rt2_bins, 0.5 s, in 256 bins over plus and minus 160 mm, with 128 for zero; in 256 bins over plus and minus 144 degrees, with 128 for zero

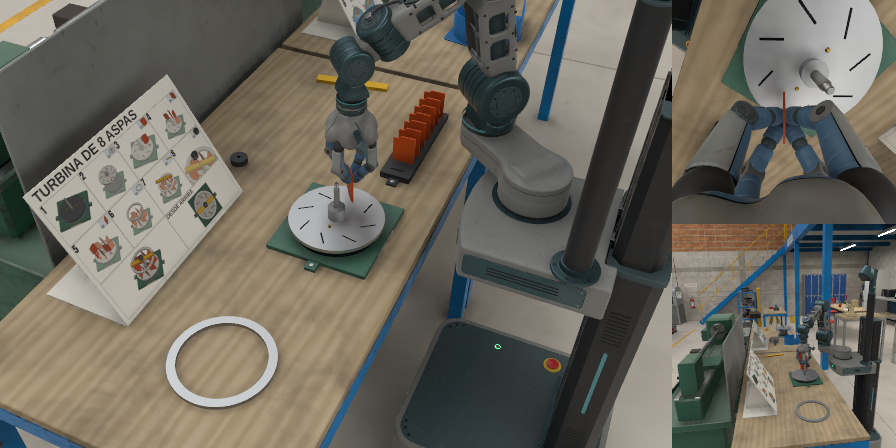R 414 97 108, 0 0 -100, 99 -16 0, 4, tips 0 -11 157, 12 0 157, 0 12 157, -11 0 157. Base. Camera -61 1186 1070, 31 -66 -68, -91 -42 -1

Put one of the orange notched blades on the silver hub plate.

0 128 128 123 128 128 128 255 128 123 131 137 128 134 128 136 133 120 128 134 128 128 128
